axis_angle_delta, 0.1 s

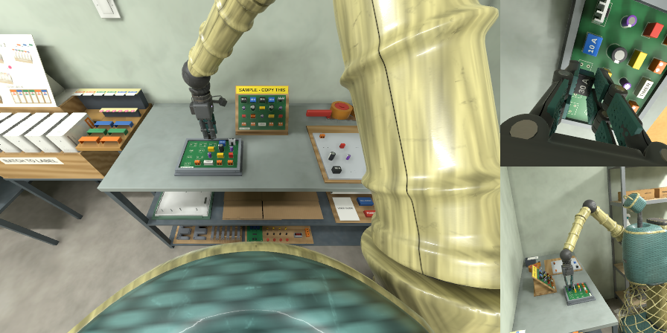R 722 118 95, 0 -1 -100, -100 7 0, 21. Base. Camera 128 -6 554, 65 -5 -76, -7 -100 0

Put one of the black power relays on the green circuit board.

position: 0.0 0.0 -0.3; rotation: 0.80 -0.59 0.15 0.1; gripper: 0.0
base: 0.0 0.0 0.0
